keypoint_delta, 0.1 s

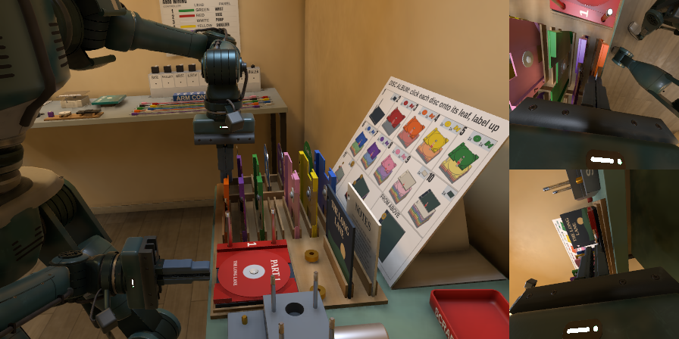R -102 386 501, 100 6 7, -6 100 1, 4. L -69 296 677, -4 100 -1, -100 -4 -7, 0. Base. Camera 421, -2 39 92, 100 5 0

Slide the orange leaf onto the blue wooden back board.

R498495500500496500499504500 L498499501510500499501500499 B500500500
